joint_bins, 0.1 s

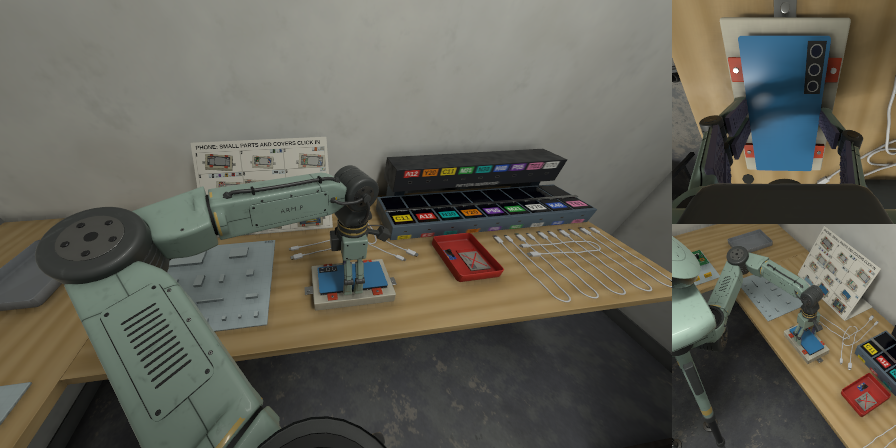R joints -48 108 84 119 -109 -87 -162, 623 -99 51, -1 1 -100, 100 0 -1, 79. Torso joints 597. Base. Camera 241 -12 519, 78 -11 -62, -14 -99 0

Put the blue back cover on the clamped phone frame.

128 128 128 128 128 128 128 200 128 128 128 128
